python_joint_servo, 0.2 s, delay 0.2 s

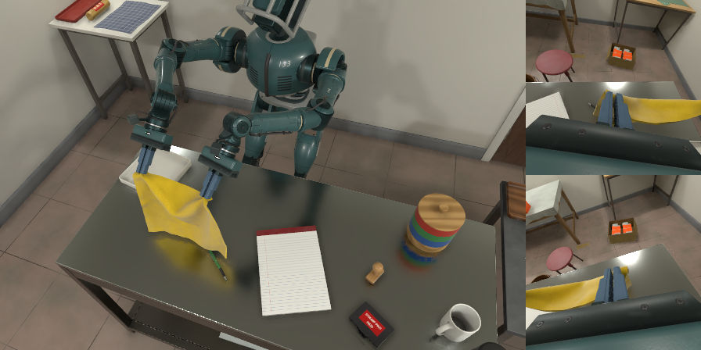R joints 118 13 -113 51 -93 53 45, 746 -128 333, 79 0 -61, -1 -100 0, 4. L joints 101 11 -72 48 -119 66 28, 745 89 328, 77 -13 -63, -17 -99 0, 5. Torso joints 294. Base. Camera 1219 524 1162, -55 -30 -78, -42 91 -5
right.servo_j([2.054, 0.222, -1.977, 0.890, -1.618, 0.932, 0.782])
right.gripper.move(0.004)
left.servo_j([1.754, 0.195, -1.265, 0.837, -2.072, 1.149, 0.489])
left.gripper.move(0.005)
torso.move(0.294)
base.move(0.000, 0.000, 0.000)

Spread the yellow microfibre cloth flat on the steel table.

right.servo_j([2.054, 0.222, -1.978, 0.891, -1.618, 0.932, 0.784])
right.gripper.move(0.006)
left.gripper.move(0.007)
